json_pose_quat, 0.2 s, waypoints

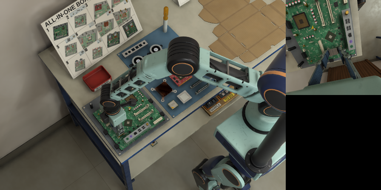R 398 405 46, 0 0 -100, -100 0 0, 40. Base. Camera -185 678 1521, 38 -27 -88, -61 -80 -2
{"arm": {"position": [0.398, 0.405, 0.046], "rotation": [0.001, 0.708, -0.706, 0.002], "gripper": 0.040}, "base": [0.000, 0.000, 0.000]}

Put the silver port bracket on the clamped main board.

{"arm": {"position": [0.400, 0.403, 0.064], "rotation": [0.000, 0.708, -0.706, 0.002]}}
